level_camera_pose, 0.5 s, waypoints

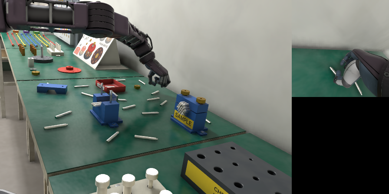R 82 285 977, 2 100 8, 96 0 -28, 9, tips 14 24 90, 15 55 91, 6 36 62, -9 34 55, -18 32 50. Base. Camera 312, 4 32 95, 99 -11 0
R521571494502600508596500472009t500500500i500500500m500500500r500500500l500500500 B500500500

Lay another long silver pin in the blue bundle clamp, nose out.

R521579497502600508596500472009r500500499
